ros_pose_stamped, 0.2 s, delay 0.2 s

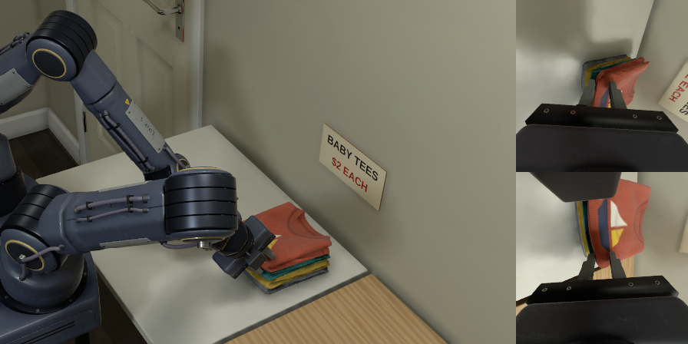R 464 -262 87, 61 13 -78, 79 -2 62, 27. L 466 -156 87, 61 -15 -78, 79 -2 62, 26. Base. Camera -245 -1150 1152, 49 64 -60, 82 -57 6
right_pose: {position: {x: 0.4637, y: -0.2617, z: 0.0875}, orientation: {x: 0.658, y: 0.676, z: 0.275, w: 0.185}}
right_gripper: {position: 0.0270}
left_pose: {position: {x: 0.4658, y: -0.1562, z: 0.0872}, orientation: {x: 0.690, y: 0.643, z: 0.183, w: 0.276}}
left_gripper: {position: 0.0262}
base: {forward: 0.0000, left: 0.0000, turn_left: 0.000}

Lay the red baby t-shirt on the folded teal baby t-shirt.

right_pose: {position: {x: 0.4512, y: -0.2616, z: 0.0931}, orientation: {x: 0.660, y: 0.678, z: 0.269, w: 0.179}}
right_gripper: {position: 0.0300}
left_pose: {position: {x: 0.4532, y: -0.1555, z: 0.0936}, orientation: {x: 0.692, y: 0.647, z: 0.173, w: 0.270}}
left_gripper: {position: 0.0292}
base: {forward: 0.0002, left: 0.0000, turn_left: 0.000}
